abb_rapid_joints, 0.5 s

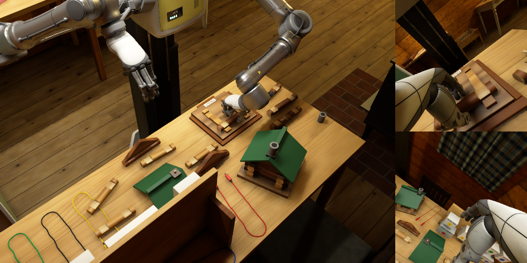R joints -6 91 42 126 -89 88 -145, 403 -393 476, 0 0 -100, 100 0 0, 104, tips 9 -10 133, 25 112 135, 7 113 135, -11 113 131. L joints 58 24 -78 99 97 -89 -98, 417 11 46, -1 1 -100, 100 -1 -1, 37, tips 14 -24 134, 25 -77 135, 6 -77 135, -11 -43 71. Torso joints 847. Base. Camera 1086 -797 1194, -48 43 -77, 67 74 0
T_ROB_R: MoveAbsJ [-6.4,90.9,41.6,125.5,-89.3,87.7,-145.4], vmax, fine, tool0;
T_ROB_R: g_MoveTo 103.7;
T_ROB_R: Set_thumb [8.8,-10.0,133.1];
T_ROB_R: Set_index [24.9,112.2,134.9];
T_ROB_R: Set_middle [6.5,112.7,135.3];
T_ROB_R: Set_ring [-11.4,113.1,131.4];
T_ROB_L: MoveAbsJ [57.9,23.9,-77.8,98.6,97.4,-88.8,-97.7], vmax, fine, tool0;
T_ROB_L: g_MoveTo 36.6;
T_ROB_L: Set_thumb [14.3,-24.4,133.7];
T_ROB_L: Set_index [25.2,-77.2,135.5];
T_ROB_L: Set_middle [6.5,-77.2,135.1];
T_ROB_L: Set_ring [-10.7,-43.4,71.0];
Set_torso [847.5];
Set_base [0.0,0.0,0.0];

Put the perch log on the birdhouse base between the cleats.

T_ROB_L: MoveAbsJ [57.1,36.2,-74.7,109.7,100.3,-89.4,-95.7], vmax, fine, tool0;
T_ROB_L: g_MoveTo 42.1;
T_ROB_L: Set_thumb [14.3,-21.4,133.7];
T_ROB_L: Set_index [25.3,-80.9,135.5];
T_ROB_L: Set_middle [6.5,-81.0,135.1];
T_ROB_L: Set_ring [-10.7,-43.4,71.1];
Set_base [0.1,0.0,0.0];
